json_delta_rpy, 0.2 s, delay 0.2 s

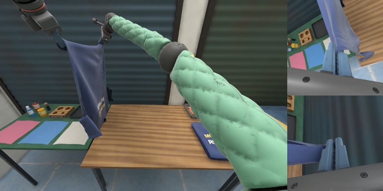R 1045 340 1509, 51 66 -55, 66 10 74, 4. L 631 347 1514, 62 10 -78, -49 -73 -48, 2. Base. Head 0 29. Camera 157 6 1532, 87 0 -49, 0 -100 0

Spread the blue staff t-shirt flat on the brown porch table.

{"right": {"position": {"x": 1.3, "y": -21.7, "z": -17.2}, "rotation": {"roll": 0.3, "pitch": 0.9, "yaw": 0.4}, "grip": 0.00}, "left": {"position": {"x": 2.1, "y": -20.5, "z": -17.5}, "rotation": {"roll": 0.4, "pitch": 0.0, "yaw": 0.0}, "grip": 0.00}}
